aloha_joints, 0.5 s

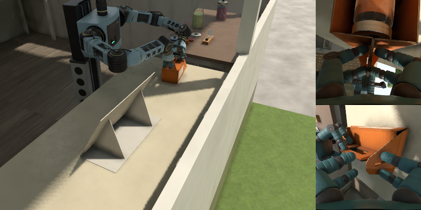R joints 87 42 -88 103 -74 55 -29, 477 -5 137, 6 64 -77, -7 -77 -64, 40, tips 19 -28 112, 19 28 112, -19 28 112, -19 -28 113. L joints 66 48 -71 91 -54 66 27, 482 70 113, -13 -81 -57, 99 -8 -11, 8, tips 19 17 111, 19 -7 120, -19 -7 107, -19 7 106. Torso joints 625. Base. Camera 781 -1515 905, -20 79 -58, 97 25 1
[1.160, 0.846, -1.244, 1.586, -0.950, 1.145, 0.478, 0.07, 0.019, 0.017, 0.111, 0.019, -0.007, 0.120, -0.019, -0.007, 0.107, -0.019, 0.007, 0.106, 1.525, 0.729, -1.533, 1.802, -1.291, 0.959, -0.507, 0.36, 0.019, -0.028, 0.112, 0.019, 0.028, 0.112, -0.019, 0.028, 0.112, -0.019, -0.028, 0.113, 0.625, 0.000, 0.000, 0.000]

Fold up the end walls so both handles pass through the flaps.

[1.151, 0.861, -1.246, 1.614, -0.955, 1.134, 0.479, 0.09, 0.019, 0.017, 0.110, 0.019, -0.009, 0.122, -0.019, 0.005, 0.096, -0.019, -0.005, 0.096, 1.525, 0.720, -1.535, 1.802, -1.297, 0.950, -0.496, 0.36, 0.019, -0.028, 0.112, 0.019, 0.028, 0.113, -0.019, 0.028, 0.113, -0.019, -0.028, 0.113, 0.624, 0.000, 0.000, 0.000]
